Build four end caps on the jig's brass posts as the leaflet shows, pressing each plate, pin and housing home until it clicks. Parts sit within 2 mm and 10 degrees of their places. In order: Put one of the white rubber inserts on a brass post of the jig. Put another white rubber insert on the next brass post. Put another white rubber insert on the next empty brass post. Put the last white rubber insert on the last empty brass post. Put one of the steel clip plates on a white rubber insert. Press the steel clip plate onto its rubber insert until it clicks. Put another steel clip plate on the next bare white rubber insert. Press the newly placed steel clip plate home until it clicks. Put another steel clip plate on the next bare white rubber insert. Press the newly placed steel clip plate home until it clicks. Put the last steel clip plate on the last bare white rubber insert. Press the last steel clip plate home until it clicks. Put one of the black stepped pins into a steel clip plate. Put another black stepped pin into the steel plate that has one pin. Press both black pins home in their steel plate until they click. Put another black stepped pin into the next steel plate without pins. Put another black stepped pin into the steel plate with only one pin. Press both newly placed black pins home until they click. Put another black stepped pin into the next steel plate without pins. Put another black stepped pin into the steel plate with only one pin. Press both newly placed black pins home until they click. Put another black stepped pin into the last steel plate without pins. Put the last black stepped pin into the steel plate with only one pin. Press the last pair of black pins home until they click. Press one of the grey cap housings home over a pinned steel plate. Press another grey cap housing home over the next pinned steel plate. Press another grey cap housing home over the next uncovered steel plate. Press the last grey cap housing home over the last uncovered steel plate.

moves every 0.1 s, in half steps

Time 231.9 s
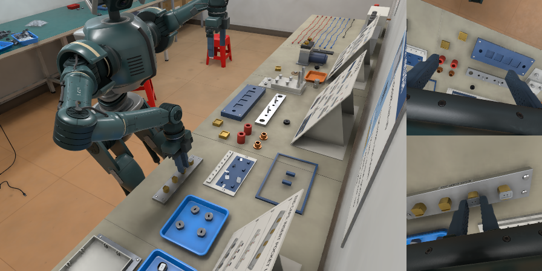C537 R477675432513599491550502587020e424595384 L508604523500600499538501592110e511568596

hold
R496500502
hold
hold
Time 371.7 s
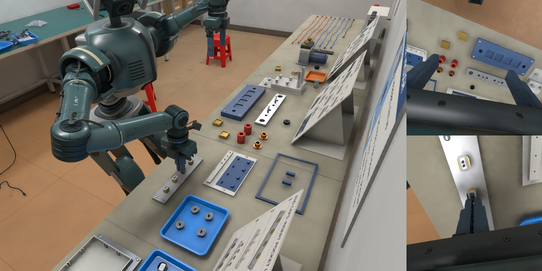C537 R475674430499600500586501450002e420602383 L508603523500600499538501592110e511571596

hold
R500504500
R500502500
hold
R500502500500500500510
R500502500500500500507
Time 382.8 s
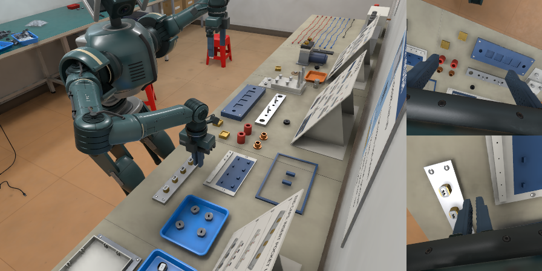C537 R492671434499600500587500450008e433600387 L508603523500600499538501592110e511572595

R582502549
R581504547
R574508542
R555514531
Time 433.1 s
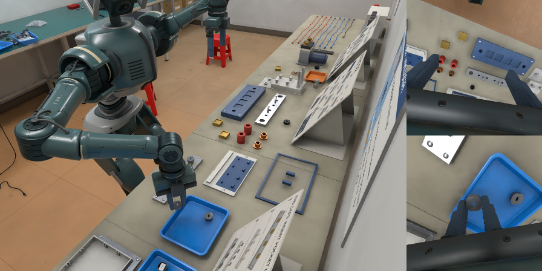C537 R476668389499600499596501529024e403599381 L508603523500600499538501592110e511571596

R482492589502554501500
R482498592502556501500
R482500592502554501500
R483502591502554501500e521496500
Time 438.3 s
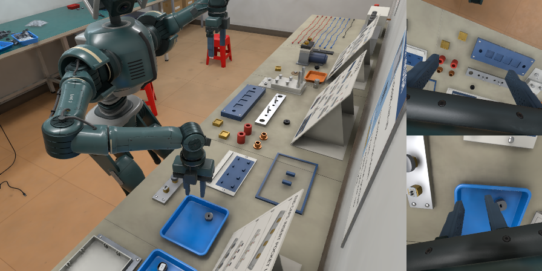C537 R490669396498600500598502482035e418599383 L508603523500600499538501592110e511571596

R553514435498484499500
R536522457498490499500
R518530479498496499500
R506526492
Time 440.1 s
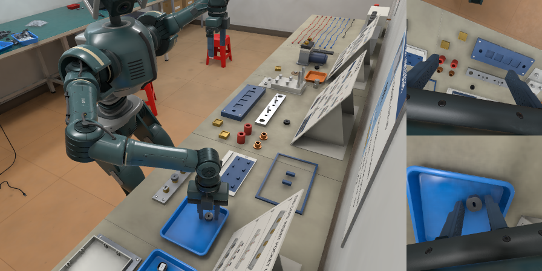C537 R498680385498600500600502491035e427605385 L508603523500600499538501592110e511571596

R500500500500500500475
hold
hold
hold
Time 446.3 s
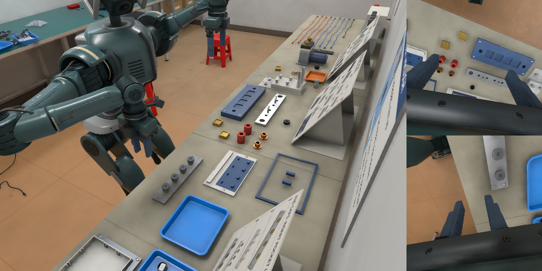C537 R448645420499600500586500449035e384597383 L508603523500600499538501592110e511571596

hold
hold
hold
hold
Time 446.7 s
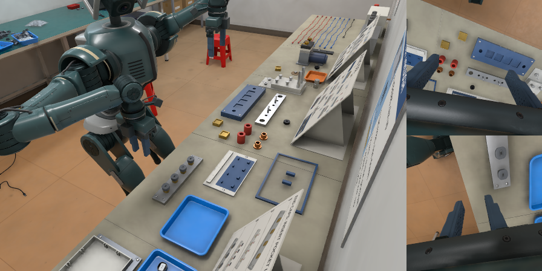C537 R448645420499600500586501449035e383597383 L508603523500600499538501592110e511571596

hold
hold
hold
hold
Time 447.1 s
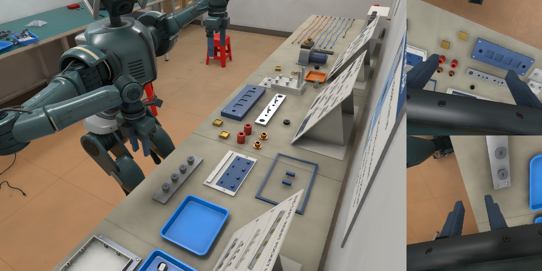C537 R448645420499600500586501449035e383597383 L508603523500600499538501592110e511571596

done
